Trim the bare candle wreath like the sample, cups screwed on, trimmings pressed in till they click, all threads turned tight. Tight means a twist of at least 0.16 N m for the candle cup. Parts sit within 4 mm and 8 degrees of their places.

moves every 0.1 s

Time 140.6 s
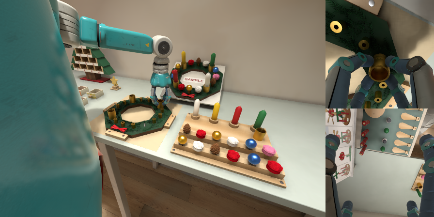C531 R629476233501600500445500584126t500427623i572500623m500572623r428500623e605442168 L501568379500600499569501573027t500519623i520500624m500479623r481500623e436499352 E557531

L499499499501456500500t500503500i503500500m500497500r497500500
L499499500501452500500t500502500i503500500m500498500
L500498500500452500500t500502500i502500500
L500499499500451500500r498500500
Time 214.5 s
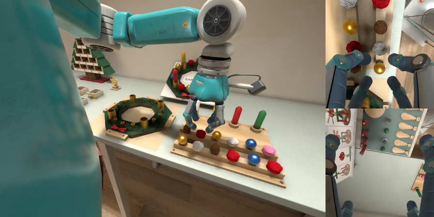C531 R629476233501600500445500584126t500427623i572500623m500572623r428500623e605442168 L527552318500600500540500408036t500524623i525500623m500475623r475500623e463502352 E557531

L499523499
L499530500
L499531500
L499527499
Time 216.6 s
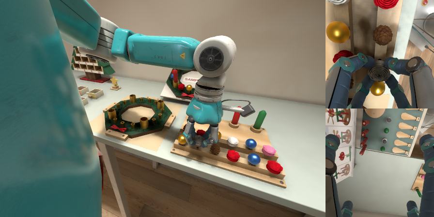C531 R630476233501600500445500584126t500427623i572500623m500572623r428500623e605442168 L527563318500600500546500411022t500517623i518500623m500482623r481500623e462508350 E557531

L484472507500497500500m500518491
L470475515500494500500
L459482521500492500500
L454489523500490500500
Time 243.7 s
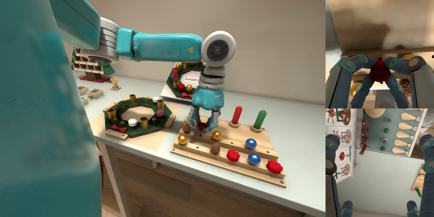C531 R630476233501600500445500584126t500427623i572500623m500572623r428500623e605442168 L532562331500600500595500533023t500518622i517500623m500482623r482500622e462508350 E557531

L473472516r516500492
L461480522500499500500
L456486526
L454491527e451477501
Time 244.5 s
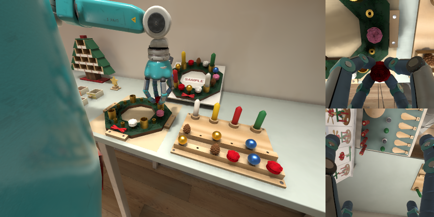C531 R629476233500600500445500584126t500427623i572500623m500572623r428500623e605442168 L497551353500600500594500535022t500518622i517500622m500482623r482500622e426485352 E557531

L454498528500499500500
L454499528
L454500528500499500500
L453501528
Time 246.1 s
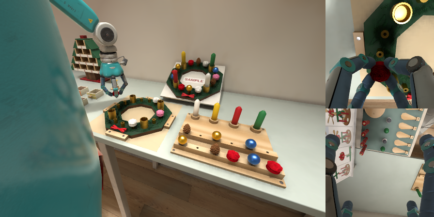C531 R630476233501600500445500584126t500427623i572500623m500572623r428500623e605442168 L455559380500600500593500538021t500517622i517500622m500483623r482500622e413457345 E557531

L500524500
L500517500
L499509499
L499503499500500500500
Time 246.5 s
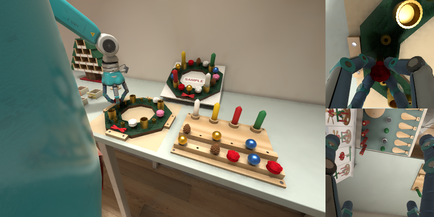C531 R629476233501600500445500584126t500427623i572500623m500572623r428500623e605442168 L455567380500600500593500538021t500517622i517500622m500483623r482500622e411467345 E557531

hold
hold
L500499500
L500501500
L499502500
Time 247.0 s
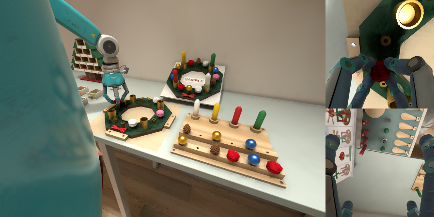C531 R629476233501600500445500584126t500427623i572500623m500572623r428500623e605442168 L455568380500600500593500538021t500517622i517500622m500483623r482500622e411468345 E557531

L499503500
L499503500
L500504499
L500504499
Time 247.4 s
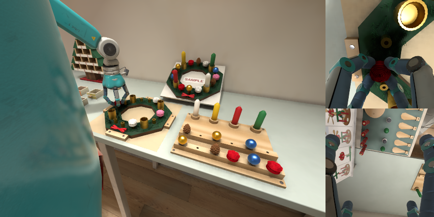C531 R629476233501600500445500584126t500427623i572500623m500572623r428500623e605442168 L455570380500600500593500538022t500518622i518500623m500482623r482500622e411470345 E557531

L499503500
L499504500
hold
hold
L499502499t500492496i487500494m500514493r513500494
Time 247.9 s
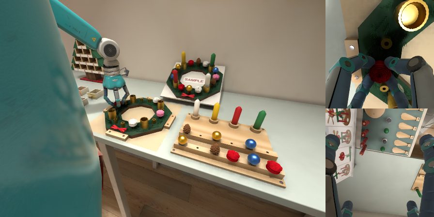C531 R629478235501600500444500583126t500427623i572500623m500572623r428500623e605444169 L453572380500600500592500539023t500518622i518500623m500481623r481500622e410472345 E557531

L499500499t500497498i495500498m500505498r505500498
L499499500t500501500i501500500m500499500r499500500
L499497500t500502500i502500500m500498500r498500500
L499492499t500503500i503500500m500497500r497500500
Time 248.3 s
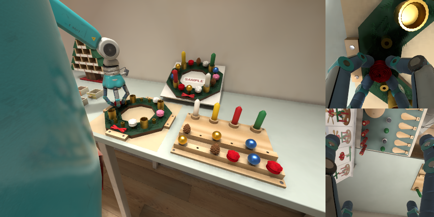C531 R629476233501600500445500584126t500427623i572500623m500572623r428500623e605442168 L455570380500600500593500538028t500521623i520500623m500479623r479500623e411470345 E557531

L500487499t500503500i503500500m500497500r497500500
L504480497r498500500
L510475493i502500500m500498500
L520475485t500501500i502500500r499500500
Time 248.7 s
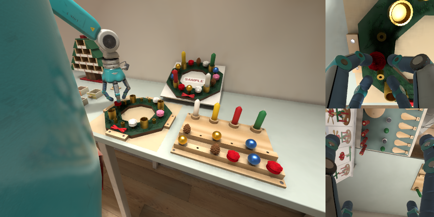C531 R628477233501600500445500583126t500427623i572500623m500572623r428500623e604443167 L455563377500600500592500538033t500523623i523500623m500477623r477500623e411463344 E557531

L530478476m500499500
L539482470m500499500
L545485466r499500500
L547488465499501500500
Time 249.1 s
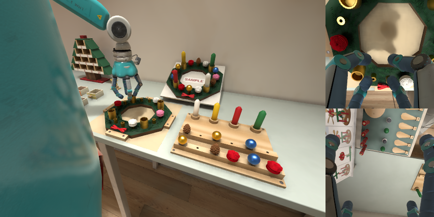C531 R629476233501600500445500584126t500427623i572500623m500572623r428500623e605442168 L473555366500600500593500538035t500524623i524500623m500476623r476500623e414463347 E557531

L548491465
L548493464
L548494464
L548495464
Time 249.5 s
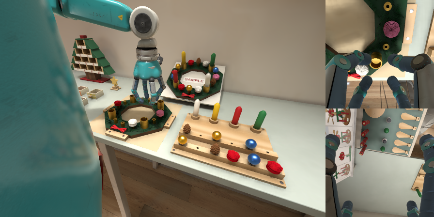C531 R628477233501600500445500583126t500427623i572500623m500572623r428500623e604443167 L492552349500600500593500537035t500524623i524500623m500475623r475500623e421484350 E557531

L548495463500501500500
L548496463
L548497464
L548498464
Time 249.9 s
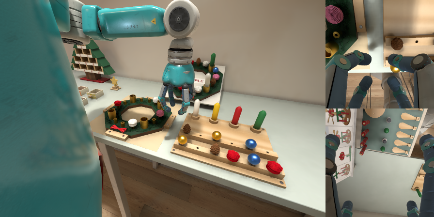C531 R629476233501600500445500584126t500427623i572500623m500572623r428500623e605442168 L516550334500600500593500536035t500524623i524500623m500475623r475500623e446499353 E557531

L548498464
L547499464500501499500
L545499465e556504490
L538499470e548497491
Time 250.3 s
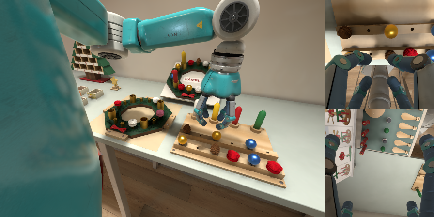C531 R630476233501600500445500584126t500427623i572500623m500572623r428500623e605442168 L536550318500600500594500535035t500524623i524500623m500475623r475500623e471506349 E557531

L531499476500501500500
L523500482
L516500487
L507499493
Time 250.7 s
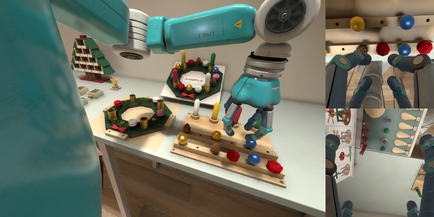C531 R629476233501600500445500584126t500427623i572500623m500572623r428500623e605442168 L547550310500600500594500534035t500524623i524500623m500475623r475500623e485506345 E557531

L501499498
hold
hold
L499508500
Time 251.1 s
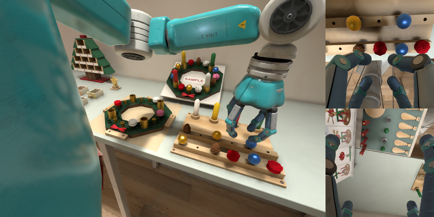C531 R630476233501600500445500584126t500427623i572500623m500572623r428500623e605442168 L548550309500600500594500534035t500524623i524500623m500475623r475500623e485506344 E557531

L499518500
L499527500
L499531499
L499529499
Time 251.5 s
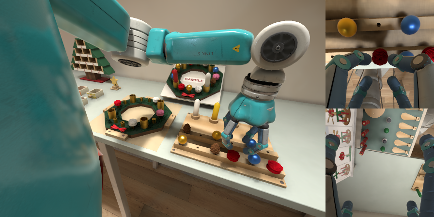C531 R629476233501600500445500584126t500427623i572500623m500572623r428500623e605442168 L548561309500600500594500534035t500524623i524500623m500475623r475500623e483510342 E557531

L499524499
L499516500
L499510500
hold
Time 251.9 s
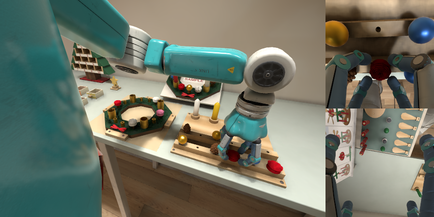C531 R629476233501600500445500584126t500427623i572500623m500572623r428500623e605442168 L548569309500600500594500534035t500524623i524500623m500475623r475500623e483514341 E557531

hold
hold
L500499500500501500500t500496500i495500500m500505500r504500500
L500499500500502500500
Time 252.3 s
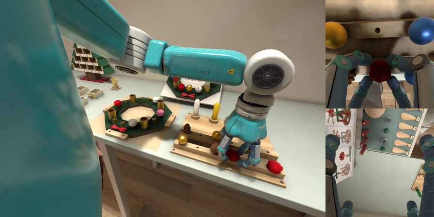C531 R629476233501600500445500584126t500427623i572500623m500572623r428500623e605442168 L548570309500600500594500533031t500522623i522500623m500477623r477500623e483514341 E557531

L499498499500503500500t500496500i495500500m500505500r504500500
L499498499500503500500t500496500i495500500m500505500r505500500
L499499500500503500500t500501500i495500500m500501500
L500498500500503500500t500498499i496500498m500504498r503500498
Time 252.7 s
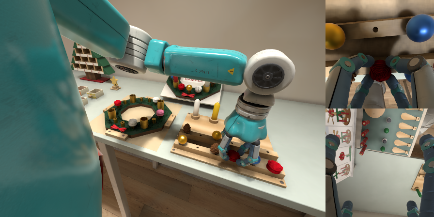C531 R629476233501600500445500584126t500427623i572500623m500572623r428500623e605442168 L548570309500600500596500529028t500521623i519500624m500479624r479500624e483513341 E557531

L500493500t500493497i490500495m500512495r510500495
L499487500t500491496i487500493m500515493r513500494
L499479500m500513494
L497472500
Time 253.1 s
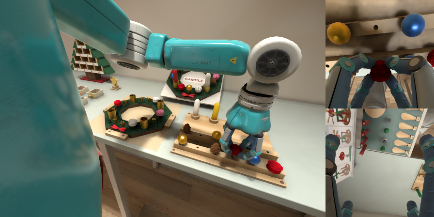C531 R629476233501600500445500584126t500427623i572500623m500572623r428500623e605442168 L548563310500600500596500528024t500519622i518500623m500481623r481500622e483511342 E557531

L486470505500501500500i488500494m500513494
L472473512500503500500t500492497i487500494r513500494
L458480519500506500500
L450486523500508500500m500514494
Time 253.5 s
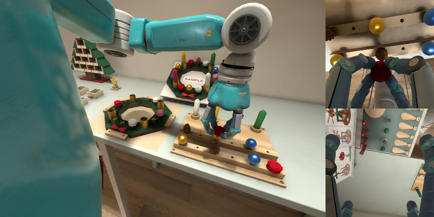C531 R629476233500600500445500584126t500427623i572500623m500572623r428500623e605442168 L534554316500600500598500522023t500518622i517500622m500482623r481500622e473505349 E557531

L446490525500508500500t500492496i487500494r513500494
L445492525500508500500t500491496
L445494525499508500500i486500494r514500494
L446496525499508500500i486500493m500514493r514500493
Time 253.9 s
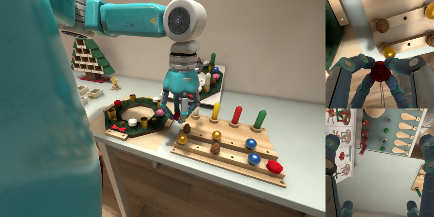C531 R630476233500600500445500584126t500427623i572500623m500572623r428500623e605442168 L514551326501600500599499511022t500518622i517500622m500482623r481500622e447494355 E557531

L446498525500507501500t500491496i485500493m500515493r515500493
L445499525500507501500
L445499526500508500500m500515492
L445500526500508500500t500490495i485500492m500516492r515500493
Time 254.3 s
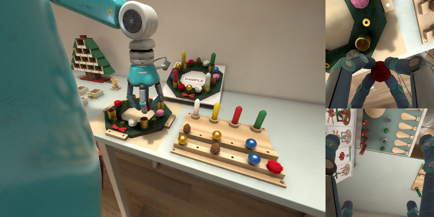C531 R629476233500600500445500584126t500427623i572500623m500572623r428500623e605442168 L487551339500600499600500498022t500518622i517500622m500482622r481500622e423473352 E557531

L446501525500508500500
L449502524500508500500i484500492r516500492
L456502521501508500500
L463503518501508500500
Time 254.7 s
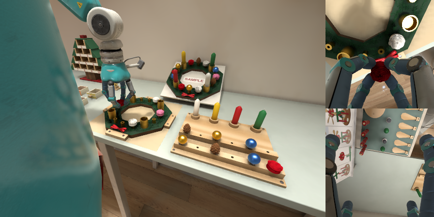C531 R629476233501600500445500584126t500427623i572500623m500572623r428500623e605442168 L466553349500600500599500486022t500518622i517500622m500482622r482500622e416449344 E557531

L473503513500507500500
L481502508500505500500
L490500504
L497499501
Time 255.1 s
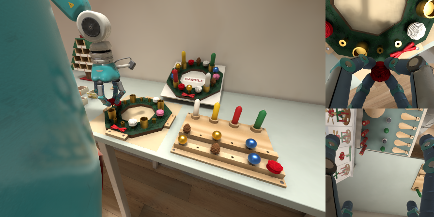C531 R628477233501600500445500583126t500427623i572500623m500572623r428500623e604443167 L458555351500600500598500480022t500518622i517500622m500482622r482500622e415444340 E557531

hold
hold
L500510499
L500522499
L499526499
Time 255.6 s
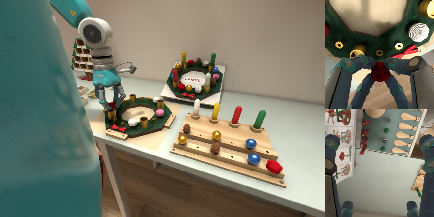C531 R629477235501600500444500583126t500427623i572500623m500572623r428500623e605444169 L458560352500600500598500481022t500518622i516500622m500482622r482500622e414450343 E557531

L499524500
L499517499
L499509499
L500503500
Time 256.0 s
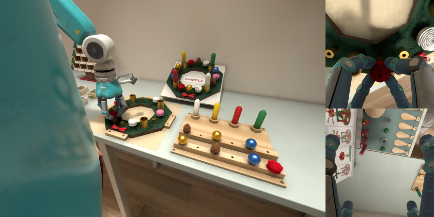C531 R629476233501600500445500584126t500427623i572500623m500572623r428500623e605442168 L460567352500600500598500480023t500518622i517500623m500482623r481500622e414457345 E557531

hold
hold
hold
L500500499
L499502499
